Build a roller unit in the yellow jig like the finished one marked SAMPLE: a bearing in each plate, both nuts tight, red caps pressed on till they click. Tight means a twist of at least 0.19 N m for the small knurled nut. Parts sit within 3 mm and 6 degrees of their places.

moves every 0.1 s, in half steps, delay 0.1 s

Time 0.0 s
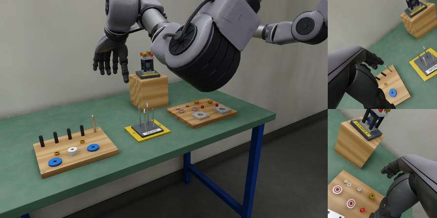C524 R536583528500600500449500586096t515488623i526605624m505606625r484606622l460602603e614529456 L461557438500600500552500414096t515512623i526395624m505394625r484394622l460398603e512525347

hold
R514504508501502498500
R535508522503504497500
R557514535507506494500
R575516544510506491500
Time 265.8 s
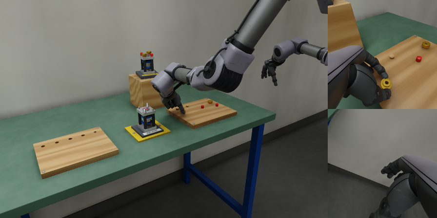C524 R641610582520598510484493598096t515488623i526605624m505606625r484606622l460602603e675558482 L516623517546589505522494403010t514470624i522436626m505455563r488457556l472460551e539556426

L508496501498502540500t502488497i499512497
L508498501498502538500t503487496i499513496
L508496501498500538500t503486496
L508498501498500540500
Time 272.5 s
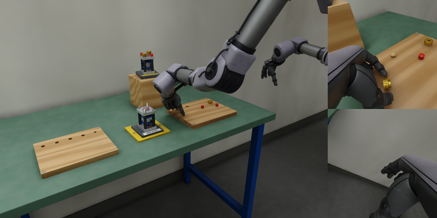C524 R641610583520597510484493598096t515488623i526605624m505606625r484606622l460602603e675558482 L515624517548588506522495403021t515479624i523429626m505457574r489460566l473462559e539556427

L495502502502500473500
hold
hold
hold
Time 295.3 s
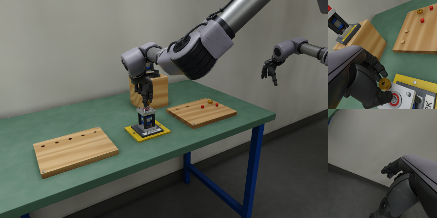C524 R641610583520598510484493598096t515488623i526605624m505606625r484606622l460602603e675558482 L478603495500600499490499401029t515475624i522431626m505432625r489459560l473462555e515538406

L502500505504406501500r500500504
L501500503504400501500r500500503
L499502502499392502500l500500501
L497500503499388502500
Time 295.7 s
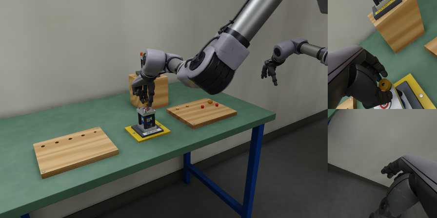C524 R641610582520598510484493598096t515488623i526605624m505606625r484606622l460602603e675558482 L478603495501600500558499419029t515475624i522431626m505432625r489460566l473462559e526547401

L497500503499382502500
L497500501497380503500
L499500502497382503500
L499500502497380501500
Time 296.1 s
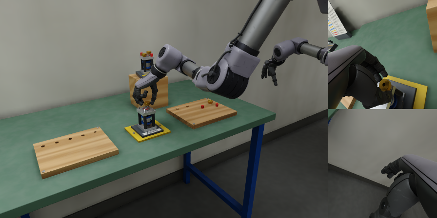C524 R641610582520597510484493598096t515488623i526605624m505606625r484606622l460602603e675558482 L477603495501600501600499491029t515475624i522431626m505432625r489460566l473463559e540557417

L500500500497380501500
L500498500496380500500
L500498500496382499500
L500496500496416499500
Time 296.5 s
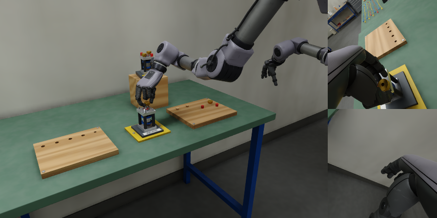C524 R641610583520597511484493598096t515488623i526605624m505606625r484606622l460602603e675558482 L477603495500600502570498572029t515475624i522431626m505432625r489460566l473463559e543554443

L501496498496464500500
hold
hold
L502498501500502500500i500502500m500501500
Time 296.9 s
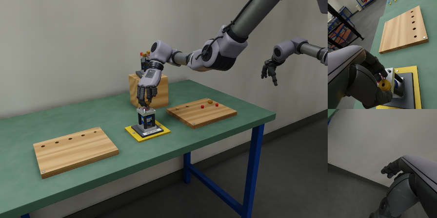C524 R641610582520597510484493598096t515488623i526605624m505606625r484606622l460602603e675558482 L477603495500600500548500588029t515475624i522431626m505432625r489460566l473463559e541547454

L502498501500504500500t500496500i499506500m500504500
L503500499500506500500t500495500i499507500m500505500
L502500501500510500500i499507499m500505500
L500500500500514500500t501500500i500503499m500505500
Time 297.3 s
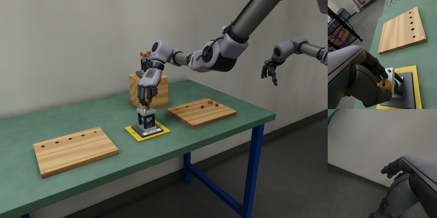C524 R641610583520597510484493598096t515488623i526605624m505606625r484606622l460602603e675558482 L478602495500600500551500586021t515472624i522436626m505436625r489460566l473463559e541548453

L500500500500518500500t501497499i500504499m500501499
L501500503500532500500t501490497i499507498m500503498r500500498l500500499
L501500503500548500500t500484495i499509497m500505497r500500497l500500497
L502500501500576500500t500485496m500507497r500500497
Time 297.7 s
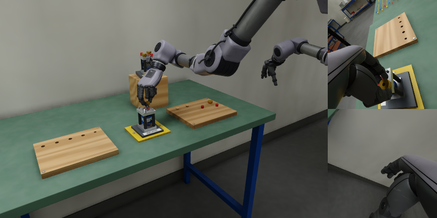C524 R641610583520598510484493598096t515488623i526605624m505606625r484606622l460602603e675558482 L478603495500600500567500574019t516471624i522437626m505437625r489460565l473463558e543551449

L502500501500598500500i499510497r500500497l500500498
L502500501500612500500t501485496m500508497r500500497l500500498
L500500500502612501500i499511497r500500497l500500498
L501500498503612499500r500500497l500500498
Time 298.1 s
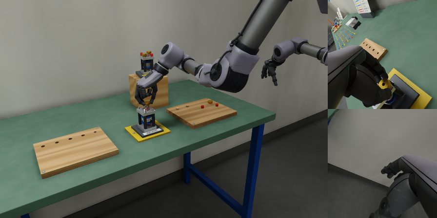C524 R641610583520598510484493598096t515488623i526605624m505606625r484606622l460602603e675558482 L478603496500600499600500510018t515470624i522438626m505437625r489460561l473463555e544558430

L503500499501612498500t501484495i499510497r500499497l500499498
L503500499501612498500
L501500498503612499500
L501500498503604499500r500499499l500499498
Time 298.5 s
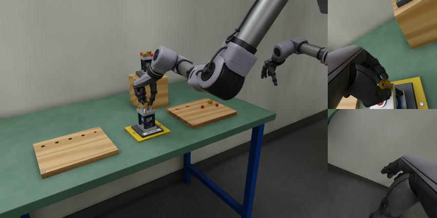C524 R641610583520598510484493598096t515488623i526605624m505606625r484606622l460602603e675558482 L478603495500600499574500432018t515470624i522438626m505438625r488459558l473462553e534554407

L501500498501598498500
L499500497501596498500
L499502497501594496500r500499499l500499499
L499502497499592497500
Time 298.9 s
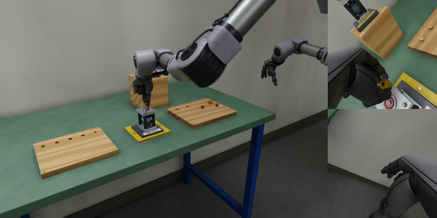C524 R641610583520597510484493598096t515488623i526605624m505606625r484606622l460602603e675558482 L478603495499600500509500400018t514470624i522438626m505438625r488458557l472461551e520542401

L497500497499598497500
L497500497499604497500
L497500497499608497500
L498500499499600497500
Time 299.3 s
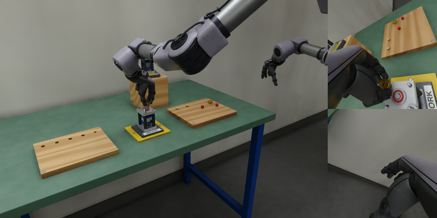C524 R641610583520597511484493598096t515488623i526605624m505606625r484606622l460602603e675558482 L478603495499600500439499420018t515470624i522437626m505438625r488457556l472460551e514537416

L500498500499562497500
hold
hold
Lt500487497i499510497m500506498
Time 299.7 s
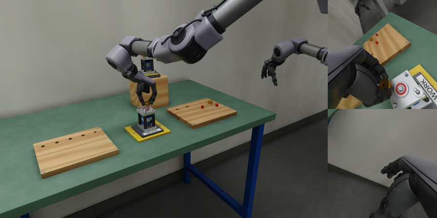C524 R641610583520597510484493598096t515488623i526605624m505606625r484606622l460602603e675558482 L478603495500600501414500448018t515470624i522437626m505438625r488457556l472460551e515535435

Lt500493499i500506499m500503499
L500500500500494500500t500498500i500502500m500501500
L500500500500490500500t500500499i500499500m500499500
L501500498500486500500
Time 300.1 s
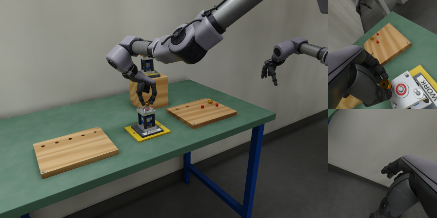C524 R641610583520597510484493598096t515488623i526605624m505606625r484606622l460602603e675558482 L478603495500600501416500446020t515472624i522437626m505437625r488457556l472460551e515535434

L500500500500482500500t500500499i500499499
L500500500500474500500i500499500m500499500
L500500500500462500500t500503500i500496500m500497500
L499502497500438500500t501503500
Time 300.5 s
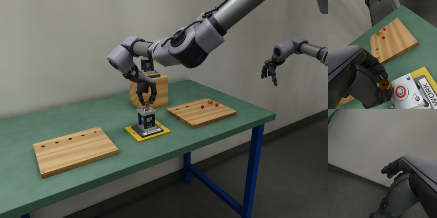C524 R641610583520598510484493598096t515488623i526605624m505606625r484606622l460602603e675558482 L478603495499600500426500433023t515473624i522435626m505436625r488457556l472460551e514536428

L500502500500418500500m500497500r500500501l500500501
L503502499501408498500t500500501i500498500r500501505l500501504
L504500501503406499500r500503506l500501504
L503498503504408501500r500502507l500501505
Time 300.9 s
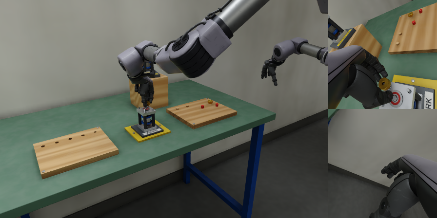C524 R641610583520598510484493598096t515488623i526605624m505606625r484606622l460602603e675558482 L478603494500600498479499402029t515475624i522431626m505432625r488458559l472461553e515538409

L503500503504406501500r500501505l500501504
L501500503502402501500l500501504
L501500503499398502500r500500502
L499500504499390502500
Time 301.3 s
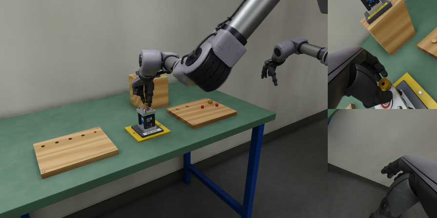C524 R641610582520598510484493598096t515488623i526605624m505606625r484606622l460602603e675558482 L478603495501600500547499412028t515475625i522431626m505432625r489460565l473462558e523544400

L499500504501386503500
L497500501499382502500
L499500502497380501500
L499500502497380501500
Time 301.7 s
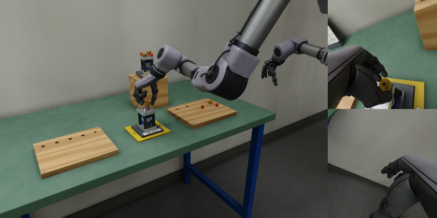C524 R641610582520597510484493598096t515488623i526605624m505606625r484606622l460602603e675558482 L478603495502600502597499477028t515475625i522431626m505432625r489460566l473462559e538556413

L499500502497380503500
L499500502496380500500
L499498502496382499500
L500498500496392500500
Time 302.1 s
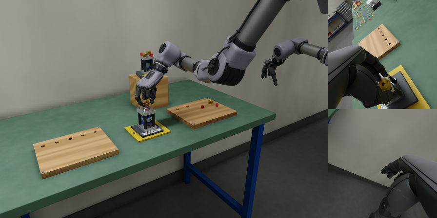C524 R641610583520597511484493598096t515488623i526605624m505606625r484606622l460602603e675558482 L478603496501600502580498560028t515475625i522431626m505432625r489460566l473462559e544555439

L501496498496430500500
L503498499496474499500
hold
hold
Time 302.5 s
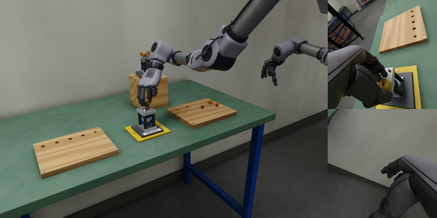C524 R641610583520597510484493598096t515488623i526605624m505606625r484606622l460602603e675558482 L478603495500600501548499588028t515475625i522431626m505432625r489460566l473462559e541548454

L499498502500502500500t500497500i500504500m500502500
L499500502500504500500t500494500i499507500m500505500
L500500500500506500500i499507500m500505500
L500500500500508500500t500495500i499507500m500505500
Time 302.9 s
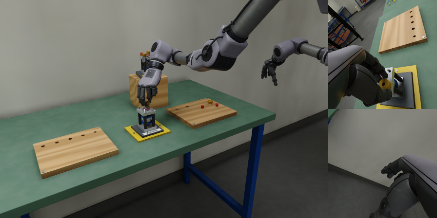C524 R641610583520597510484493598096t515488623i526605624m505606625r484606622l460602603e675558482 L477603496500600500550500587021t515471625i522436626m505435626r489460566l473462559e541548454

L500500500500514500500t500496499i500504499m500502499
L500500500500520500500t501489496i500506497m500504497r500500498l500500499
L502500501500532500500t502482494i499509496m500507496r500500497l500500497
L500500500500548500500r500500497
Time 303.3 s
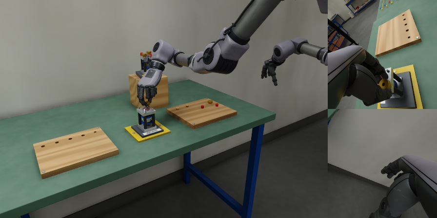C524 R641610583520597510484493598096t515488623i526605624m505606625r484606622l460602603e675558482 L477603495500600500560500580019t515470624i522437626m505436625r489460565l473462558e542549451

L500500500500570500500t501483495i499510497m500508497r500500497l500500498
L500500500502588501500r500500497l500500498
L500500500502598501500r500500497l500500498
L500500500502600501500r500500497l500500498
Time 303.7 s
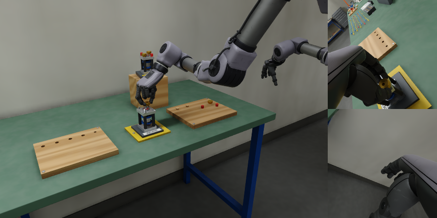C524 R641610583520598510484493598096t515488623i526605624m505606625r484606622l460602603e675558482 L478603496501600500593499536018t515469624i522437625m505437625r489460561l473462555e544556437

L500500500502602501500
L501500498502602501500r500499497l500499498
L501500498502600501500
L500500500500600500500
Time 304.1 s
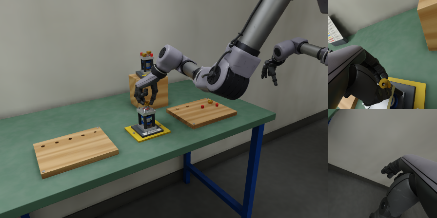C524 R641610583520598510484493598096t515488623i526605624m505606625r484606622l460602603e675558482 L478603495500600500593500462018t515470624i522437625m505437625r488459557l473461553e540557415

L500500500501598498500r500499499l500499499
L499500497503600499500
L499500497503598499500
L498500499501594498500
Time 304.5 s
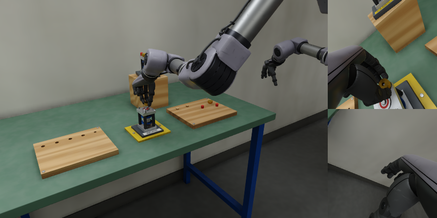C524 R641610583520598510484493598096t515488623i526605624m505606625r484606622l460602603e675558482 L478603495499600500543500410018t515469624i522437625m505437625r488458556l472460552e527547401

L498500499499594497500
L496500499499596497500
L496500499501596496500
L496500499501598496500
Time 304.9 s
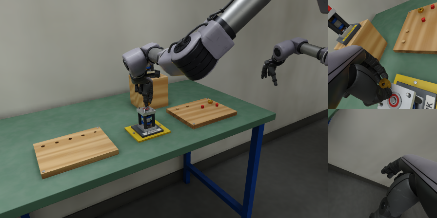C524 R641610583520597510484493598096t515488623i526605624m505606625r484606622l460602603e675558482 L478603495499600499474499404018t515470624i522437625m505437625r488458556l472460552e516538406

L496500499499600497500
L498500499498596499500
L500498500499564497500
L502498501499526497500
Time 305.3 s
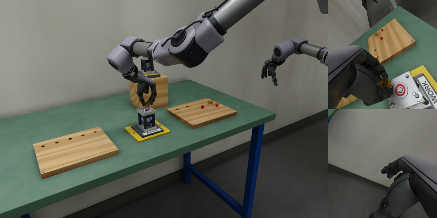C524 R641610583520597511484493598096t515488623i526605624m505606625r484606622l460602603e675558482 L478603495499600501418500443017t516469624i522437626m505437625r488458556l472460552e514536430

hold
hold
hold
hold
L502498501500496500500t500490497i500506498m500504499r500499500
